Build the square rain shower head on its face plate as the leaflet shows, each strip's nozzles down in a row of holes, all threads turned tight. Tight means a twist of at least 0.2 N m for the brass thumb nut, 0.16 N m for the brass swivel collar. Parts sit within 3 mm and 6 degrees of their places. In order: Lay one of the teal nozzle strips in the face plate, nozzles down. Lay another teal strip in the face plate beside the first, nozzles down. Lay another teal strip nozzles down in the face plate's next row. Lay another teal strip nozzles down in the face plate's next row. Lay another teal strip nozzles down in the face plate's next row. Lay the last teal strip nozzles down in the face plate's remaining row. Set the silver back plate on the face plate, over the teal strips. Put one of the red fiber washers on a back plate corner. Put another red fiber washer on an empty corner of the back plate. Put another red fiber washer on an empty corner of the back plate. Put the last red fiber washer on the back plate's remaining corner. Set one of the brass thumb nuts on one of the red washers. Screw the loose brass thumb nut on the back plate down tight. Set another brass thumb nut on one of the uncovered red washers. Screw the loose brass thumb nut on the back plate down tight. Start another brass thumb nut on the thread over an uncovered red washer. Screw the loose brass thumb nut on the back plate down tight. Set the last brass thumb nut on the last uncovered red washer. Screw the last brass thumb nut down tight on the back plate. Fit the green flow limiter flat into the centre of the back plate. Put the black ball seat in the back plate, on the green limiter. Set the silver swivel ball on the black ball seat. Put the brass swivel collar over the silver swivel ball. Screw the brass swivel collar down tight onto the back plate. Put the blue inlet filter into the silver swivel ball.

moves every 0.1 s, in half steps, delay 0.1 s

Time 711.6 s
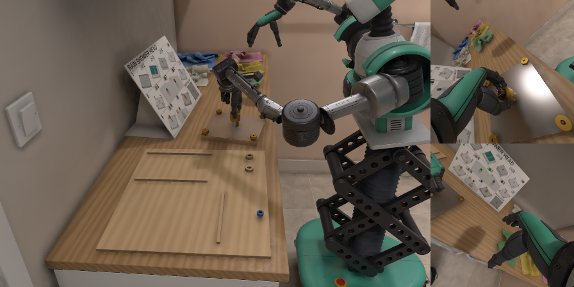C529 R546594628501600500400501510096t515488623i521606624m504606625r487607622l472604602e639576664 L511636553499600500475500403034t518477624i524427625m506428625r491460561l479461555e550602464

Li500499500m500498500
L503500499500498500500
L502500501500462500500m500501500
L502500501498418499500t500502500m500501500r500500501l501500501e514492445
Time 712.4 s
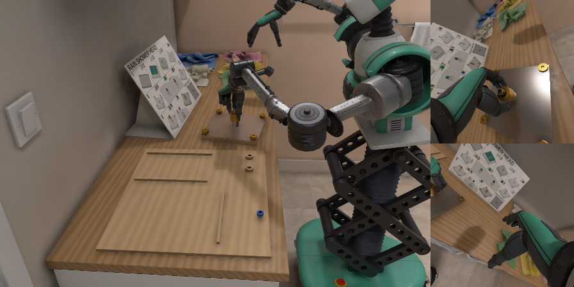C529 R546594627500600500400501510096t515488623i521606624m504606625r487607622l472604602e639576664 L512636553500600499549499413039t516480624i524426625m506426625r490460564l479461558e553602455

L501500503500390500500i499499500
L500500504500388500500i499500500r500500501
L499500502500390500500t500496500i500505500m500504500
L499498502497390501500i500504500
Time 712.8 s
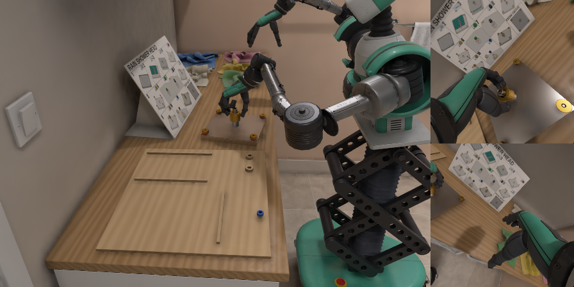C529 R546594627501600500400501510096t515488623i521606624m504606625r487607622l472604602e639576664 L512636553501600501597500476039t515480624i523426625m507426625r490460565l479461559e550604466

L502500501497446501500i500504500m500504500
L502500501497536501500t501492499i499502499m500502499
L502500497498592499500t502478495i499510498m499509497r500499498l500500498e513490424
L503500495498610499500t502466488i498515495m499515494r500500497l501500497
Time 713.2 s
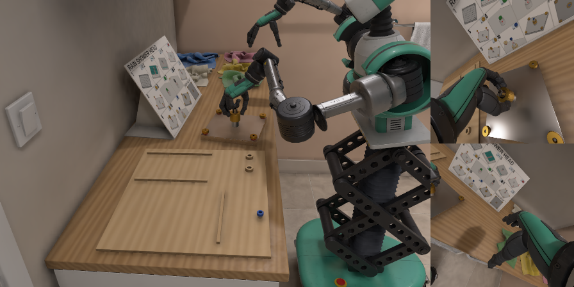C529 R546594628501600499400501510096t515488623i521606624m504606625r487607622l472604602e639576665 L512636554500600500600500498033t516478624i523430625m506429625r490460566l479461559e549604469

L500500496500612500500t501469489r500500497
L498500496502610501500t499472491i498516496m500516495r500500497l501499497
L497498498502608501500t498476493i499514497m500514496r500500497
L495498497502608501500t498479494i499511498m500512497l500499498
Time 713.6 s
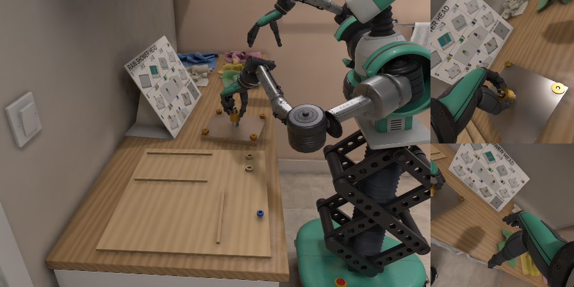C529 R546594628501600500400501510096t515488623i521606624m504606625r487607622l472604602e640576664 L512636553500600499559499419029t517474624i523431625m506429625r490460562l479460555e553603455

L495500497502608501500t499489497i499505498m500506498
L494500499503608499500t500499500i499500500m500500499r500500502l500501501
Lt500500499i499499500m500499500r500500502l500500501
L497500501501474498500t499501500i500499500m500498500l500500501
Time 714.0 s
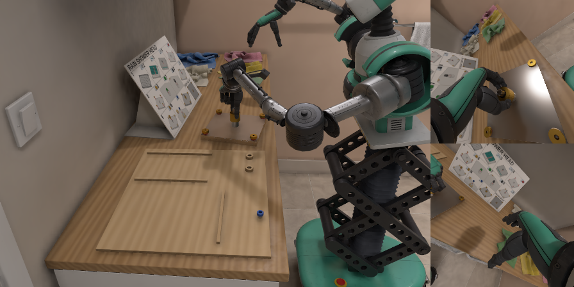C529 R546594628500600500400500510096t515488623i521606624m504606625r487607622l472604602e639576664 L512636553500600500487500401032t519477624i523430625m506429625r490460561l479460555e551604462

L500500500500414500500t499501500i500498500m500497500
L503498499500396500500t499501500i500498500m500497500e515506463
L504498500500394500500m500499500
L501500503500392500500i500499499m500501500
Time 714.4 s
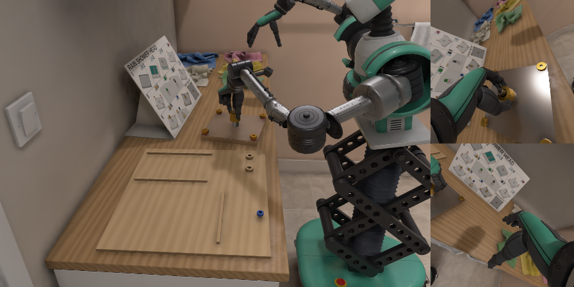C529 R546594627501600500400501510096t515488623i521606624m504606625r487607622l472604602e639576664 L512636553500600499545499411037t518478624i523427625m506426625r490460562l478460555e553604455

L501498503500390500500
L501498503500390500500t500501500l501501501
L499500502500390500500t498497500i500503501m500504500r500500504l501501504e476494574
L499500502498390499500i500502501
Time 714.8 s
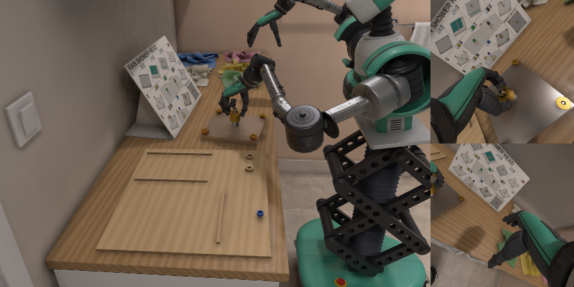C529 R546594627501600500400501510096t515488623i521606624m504606625r487607622l472604602e639576664 L512636553501600501596500472037t517479624i524426624m506427625r490460562l479461556e550605465

L499498502497430501500t498497500i500503500l500500503
L502500501497516501500t500495499
L501500498497584501500t502481495i499508498m500509497r500499498l500499498e511490432
L501500494498608499500t503469490i499513497m500514495r500500497
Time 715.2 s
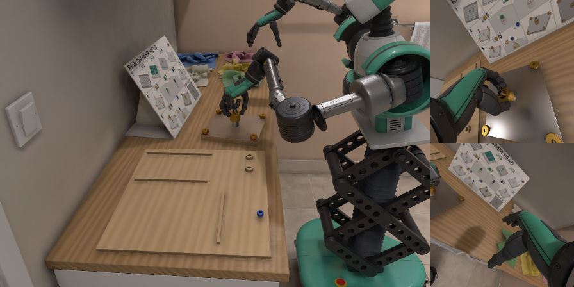C529 R546594628501600499400501510096t515488623i521606624m504606625r487607622l472604602e639576665 L512636554500600500600500492033t516477624i524430625m506429625r490460566l479461559e550604466

L500500496498612499500m500514494l501500497
L499500497500612500500t499473491m500515494r500500497l501500498
L497500498502610501500t498477493i498510498m500514495r500500497l501500498
L497498498503606499500t497481494i498508498m500510497r500500497l500500498
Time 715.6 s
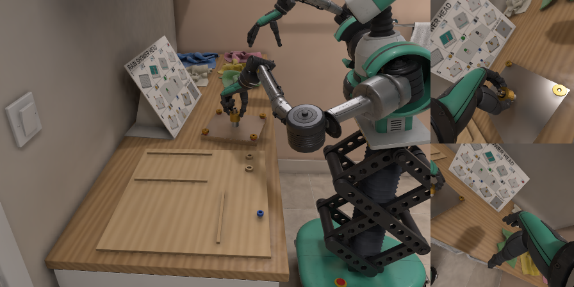C529 R546594628501600500400501510096t515488623i521606624m504606625r487607622l472604602e639576664 L512636553500600499562499421029t518475624i524431625m506430625r490460562l479460556e553603455

L495498497501606498500t498488497i499505499m500506498r500500499l500500499
L494500499501608498500t500498500i500501500m500501500r500500501l500500501
L496498500503576499500t500501500i501500500m500499500
L497498501503494499500t499501500i500499500m500499500e501494491
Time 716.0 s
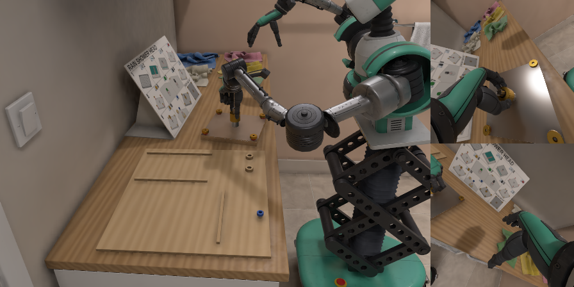C529 R546594627500600500400500510096t515488623i521606624m504606625r487607622l472604602e639576664 L512636553500600499497499400031t519476624i524430625m506429625r491460561l479460555e551604461

L498500499500424500500t498501500i500498500m500498500r500500501
L503500499500398500500t499501500i500498500m500497500e516508461
L504498500503394499500t500502500i500498500
L502498501500392500500m500499500
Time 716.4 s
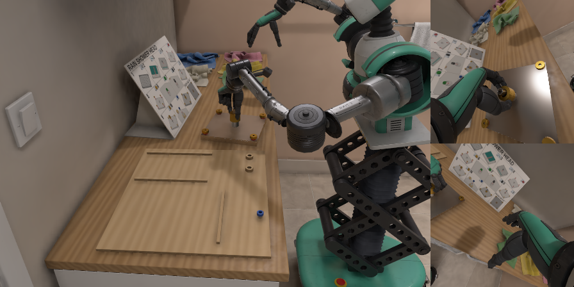C529 R546594627501600500400501510096t515488623i521606624m504606625r487607622l472604602e639576664 L512636553500600499541499409036t518478624i524427625m506426625r491460562l479460556e553604455

L501500503500390500500t499502500l500500501
L500500504500390500500i500501500r500500501
L501500503498390499500t497496500i499503500m500504500r499500504l500501503e479500574
L501500503498390499500t498493499m500503499r499500503
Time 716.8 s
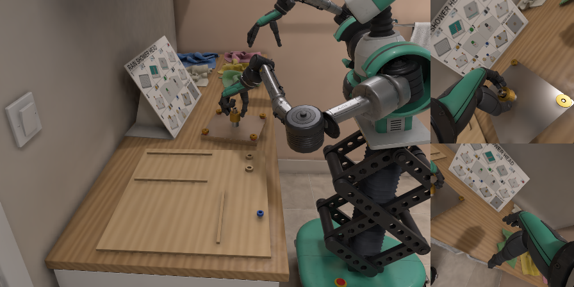C529 R546594627501600500400501510096t515488623i521606624m504606625r487607622l472604602e639576665 L512636553500600501595500468038t517480624i524427625m506426625r491460563l479460557e550605465

L502500501497416501500t498500500i499500500m500501500
L502500501497498501500t500497500i500501500m500501500e497494505
L501500498498574499500t501487497i500506499m500507498r500499499l500499499e507488439
L500500496498606499500t502474492i499512497m500513496r500500497l501500497
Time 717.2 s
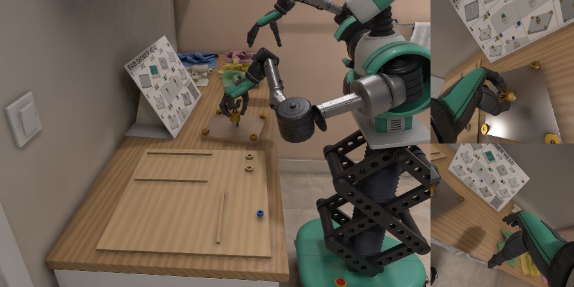C529 R546594628501600499400501510096t515488623i521606624m504606625r487607622l472604602e639576664 L512636554500600500600500496034t515478624i523429625m506428625r490460566l479461559e550604467

L500500496498612499500t502470490i499513497m500514495l501499497
L499500497500612500500t500475492i499511497m500513496r500500497
L498498496502610501500t499477493r500500497l501499498
L496498495503608499500t499480494i498508498m499510497l500500498
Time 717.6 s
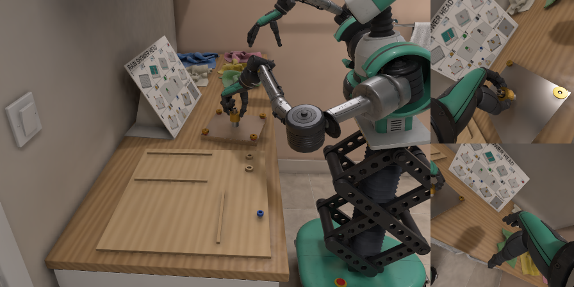C529 R546594627500600500400500510096t515488623i521606624m504606625r487607622l472604602e639576664 L512636553500600499565499424029t517475624i524432625m506429625r490460562l479460556e553604455

L495498497501606498500t499486497i499506499m500507498
L494498499502608501500t500496499i500502499m500502499r500500501l500500501
L496498500503590499500t499500500i501500500m500499500
L496498500503510499500t499501500i500499500m500499500e498494503
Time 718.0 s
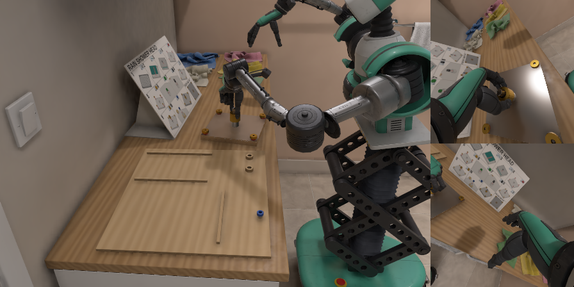C529 R546594628500600500400500510096t515488623i521606624m504606625r487607622l472604602e639576665 L512636553499600499492499400031t519476624i525430625m506429625r490460561l479460555e551604462

L497498501501432498500t498502500i500499500m500498500
L503500499500400500500t498501500i499498500m500497500e516504458
L504500500500396500500t499502500e513516478
L503498502501394498500i499499500m500499500
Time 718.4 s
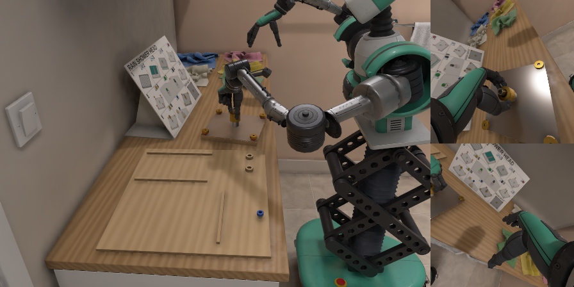C529 R546594627501600500400501510096t515488623i521606624m504606625r487607622l472604602e639576664 L512636553500600499538499407036t517478624i525428625m506426625r490460562l479460556e553605455

L501498503501390498500m500501500
L501500503500390500500
L501500503499390502500t498497500i500502500m500502500r500500504l500501504e478494568
L499500502497388501500t498496500i500504500m500504500
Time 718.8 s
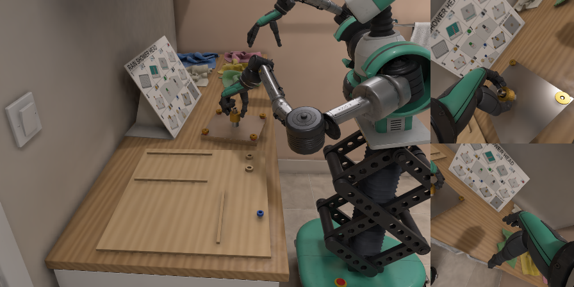C529 R546594628501600500400501510096t515488623i521606624m504606625r487607622l472604602e639576664 L512636553501600501593500464037t517479624i524427625m506427625r490460562l479460556e551605464

L499498502498396499500t499490498m500504499r500500502l500500502e482496592
L501500503498436499500t502477494i499509498m500510497r500499498l501499498
L500500500496476500500t503473491i498511497m499512496r500500497
Lt504476492m499511496r500500497l501499497
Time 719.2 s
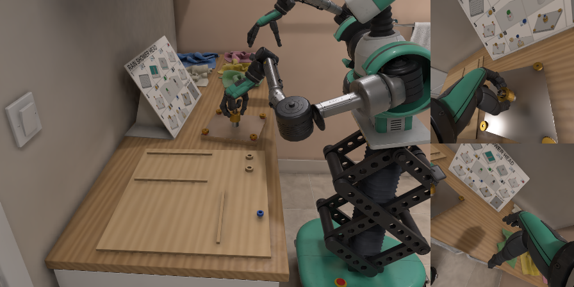C529 R546594628501600500400501510096t515488623i521606624m504606625r487607622l472604602e639576665 L512636554500600501597500523031t514476624i524431625m506429625r490460564l479460558e549605476

Lt504476493m500512496r500500497
L499500497498508499500t503479494m500510497r500500497l500500498
L501500498498546499500t503480495i499509498r500500497l500500498
L501500498498588499500t502482496i499508499m500508498l500500498
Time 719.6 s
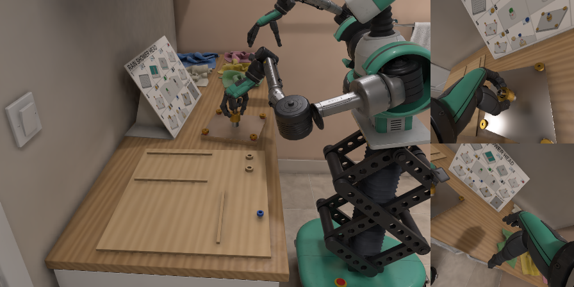C529 R546594628501600500400501510096t515488623i521606624m504606625r487607622l472604602e639576664 L512636554499600500599501517030t515475624i523431625m506430624r490460561l479460555e549605473

L502500497501606498500t501484496i500507499m500507498r500499497l500499498e516492412
L504500498501610498500t500485497i500506499l500499498
L504500498500612500500t499489498i499505499m500505499r500499498l500499498
L502500497500612500500t499491498i499504499m501505499r500499498
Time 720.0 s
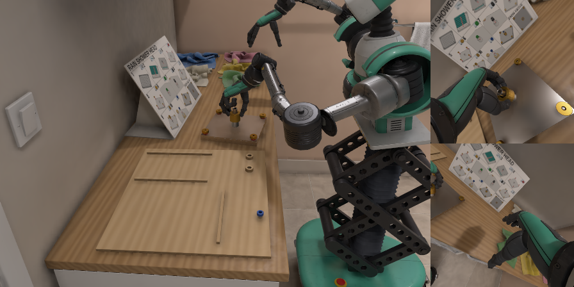C529 R546594627501600500400501510096t515488623i521606624m504606625r487607622l472604602e639576664 L512636553500600499582499442031t515475624i524430625m506429625r490459558l478459552e552604457

L502500497501608498500t500492498m501504499
L499500497501606498500t500494499i500503499m500504499
L499500497501608498500t500498500i500502500m500502500r500500501
L499500497503600499500t500501500i499500500m499500500
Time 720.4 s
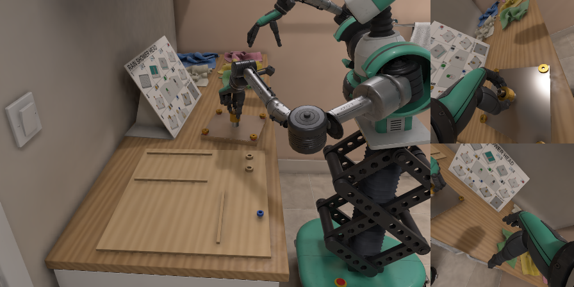C529 R546594628501600500400501510096t515488623i521606624m504606625r487607622l472604602e639576665 L512636553499600499515499401032t515475624i524429625m506428625r490458556l478458551e552604459

L500500500503528499500t500501500i500499500m500499500
L500500500501442498500t500502500i500499500m500499500e511494467
L501500498501402498500t500502500i500498500m500497500
L503498499501396498500t500503500i500497500m500497500e514510473
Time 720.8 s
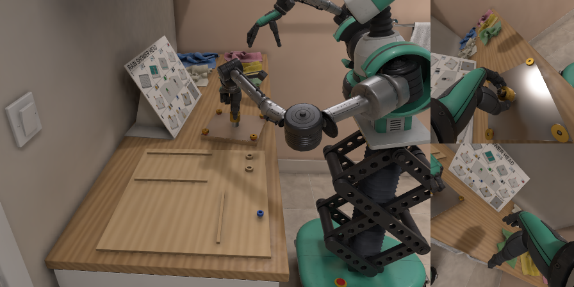C529 R545594628501600499400501510096t515488623i521606624m504606625r487607622l472604602e639576665 L512636553500600499505499400035t515477624i524427626m506427626r490458557l478458551e552604458

L502500501500394500500
L501500503500390500500
L501498503500390500500t500501500m500501500l500500501
L501498503500390500500t500498500i500502500m501502500r500501509l501503508e480498565
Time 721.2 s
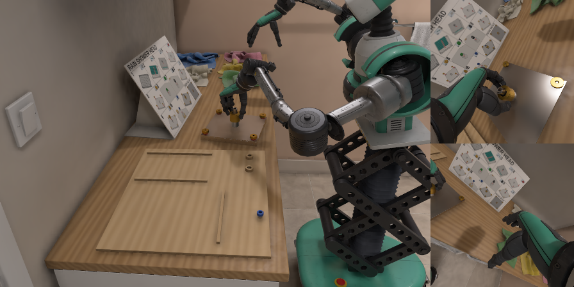C529 R546594627501600500400501510096t515488623i521606624m504606625r487607622l472604602e639576664 L512636552501600500576499435040t515480624i524424626m506424626r490458557l478458551e553605456

L501498503497390501500t500496500i500505500m501506500
L501498503497396501500i500505500e479496593
L502500501497464501500t500498500i500501500m500502500l500500502
L500500500497550501500t501488498i499505499m499505498r500500499l500499499
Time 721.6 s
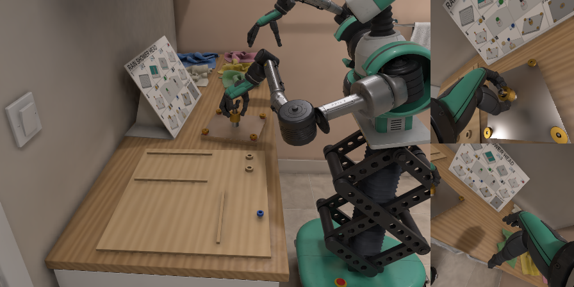C529 R546594628501600500400501510096t515488623i521606624m504606625r487607622l472604602e639576664 L512636553500600501600500510034t515477625i524428626m507428626r490460566l479461559e549605472

L500500496498598499500t502479494i499510497m499510496r500500497l500500497
L501500494500610500500t501477493i499510497m500510496l501500497e520490421
L499500497500612500500t499480494i499510498m500510497r500500497l501500497
L498498499500612500500t498483495r500500497
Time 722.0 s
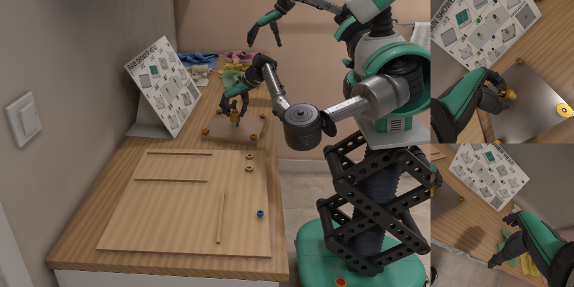C529 R546594627500600500400501510096t515488623i521606624m504606625r487607622l472604602e639576664 L512636553500600499584499446030t517474624i524429625m506429625r490460563l479461557e553604457

L498498499502608501500t498484496m500510497l500500498
L498498499503606499500t499486496i499509498m500509497r500500498l500500498
L497498498501608498500t499493498i499504499m500504499r500500499l500500499
L498498499501606498500t501500500i500499500m500499500r500500501l500500501
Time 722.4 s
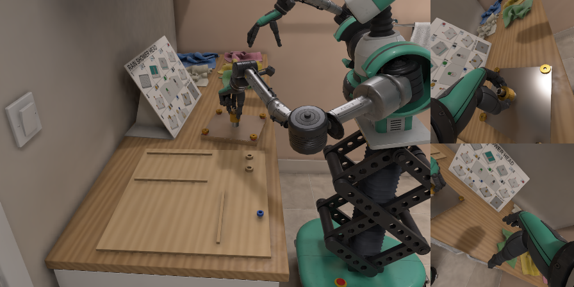C529 R546594628501600500400501510096t515488623i521606624m504606625r487607622l472604602e639576664 L512636553500600499519499402030t516474624i524429625m506429625r491460560l479461554e552604458

L500498500503546499500t500501500i500499500m500499500
L500498500503458499500t500502500i500499500m500498500
L502498497500408500500t499501500i500498500m500498500
L505498499500396500500t500502500i500498500m500498500e515508467
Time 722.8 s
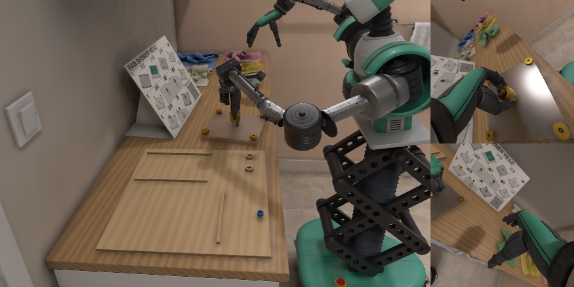C529 R545594628501600500400501510096t515488623i521606624m504606625r487607622l472604602e639576664 L511636552500600500511500401035t517477624i524426625m506427625r491460561l479461555e553604456

L503498502500394500500i500498500
L501500503501392498500t500501500m500499500
L501500503500390500500t500501500i499500500r500500501l501500501
L501500503500388500500t498500500m500501500r499500504l500500504
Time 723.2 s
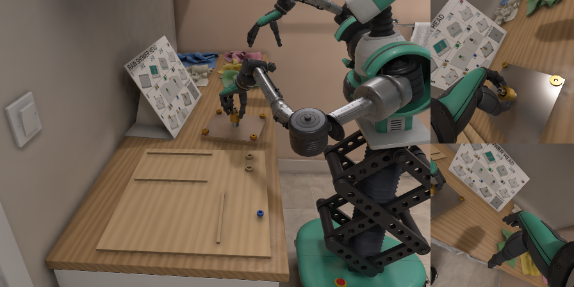C529 R546594628501600500400501510096t515488623i521606624m504606625r487607622l472604602e639576664 L512636552501600500579500439039t517478624i524424625m506425625r491460561l479461555e553606458

L501498503498388499500t498497500i500505500m500505500r499500504l500500504e476494579
L501500503498390499500i500505500
L501500503497448501500i500505500m500504500
L502500501497536501500t501493499m500502499
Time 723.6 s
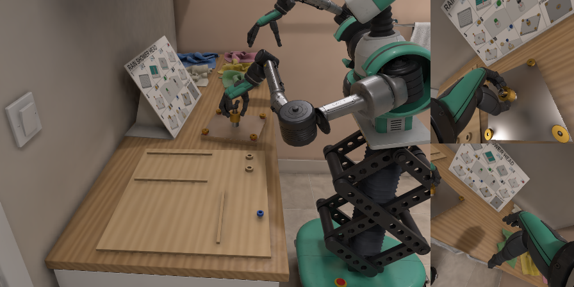C529 R546594628501600500400501510096t515488623i521606624m504606625r487607622l472604602e639576664 L512636553500600502599500512034t514477624i524428625m506429625r490460566l479461559e549606472

L502500497497592501500t502482495i499507498m500507497r500500498l500500498e512488426
L501500494498608499500t503473492i499511497m500512496r500500497l501500497
L500500496498612499500t501478493i499510497m500510496
L498498499500612500500t499480494i499512497m500511496r500500497l501499497
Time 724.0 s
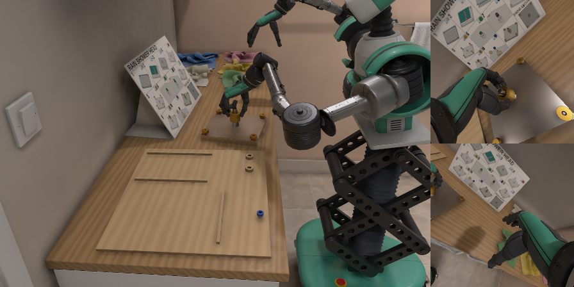C529 R546594627501600500400501510096t515488623i521606624m504606625r487607622l472604602e639576664 L512636553500600499586499449030t517474624i524429625m506429625r490460563l479461557e552604457

L498498499503608499500t499482495i498511498m500511497r500500497
L498498499503606499500t499483495m500510497l500500498
L498498499503608499500t499491498i499505499m500505499r500500499
L498498499501610498500t501500500i501500500m500501500r500500502l500500501
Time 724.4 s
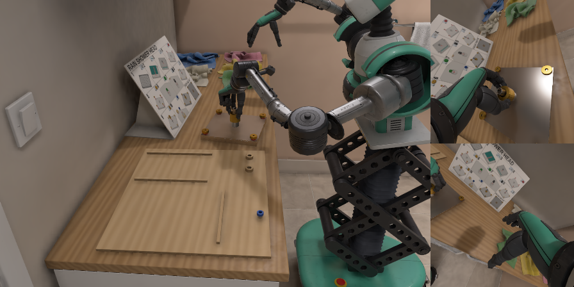C529 R546594628501600500400501510096t515488623i521606624m504606625r487607622l472604602e639576664 L512636553499600499523499403030t516474624i524429625m506429625r490460560l479460554e552604458

L498498499501562498500t500501500i501499500m500499500r500500502
L500498500501474498500t500502500i500499500m500499500
L504500498500414500500t499501500i500498500m500498500
L505500499502396501500t500501500e516508461
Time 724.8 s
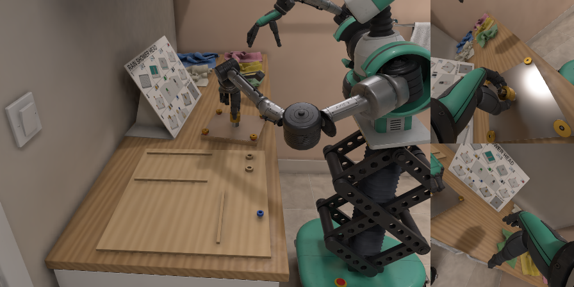C529 R545594628501600500400501510096t515488623i521606624m504606625r487607622l472604602e639576665 L511636553500600499507499400035t516477624i525426626m506427625r490460562l479460556e553604457

L504500500502394501500i500499499m500498499
L501498503501392498500t500501500
L501498503501390498500
L501500503500390500500t500501500m500501500
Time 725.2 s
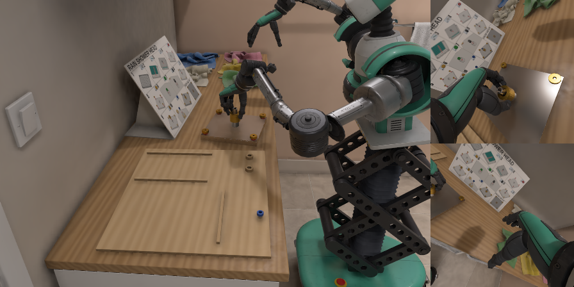C529 R546594627501600500400501510096t515488623i521606624m504606625r487607622l472604602e639576664 L512636552500600500570500428037t516477624i525425625m506425625r490460562l479460556e554605455

L501500503497390501500t499498500i499504501m500503501r500500504l500501504e477496577
L501500503496390500500
L501498503497410501500m500504500
L502500501497454501500t500495499m500501499
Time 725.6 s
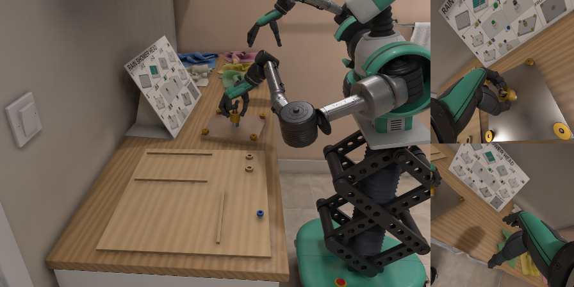C529 R546594627501600500400501510096t515488623i521606624m504606625r487607622l472604602e639576664 L512636553500600501599500511035t515478624i524428626m506428625r490460566l478461559e549606474

L500500500498486499500t502483496i499507498m500506498r500500498l501499498
L501500498498498499500t503472491i499512496m500511496r500500497
Ll501499497
L498498499498522499500t502475492i498512497m500511497r500500497l501500498e498490480
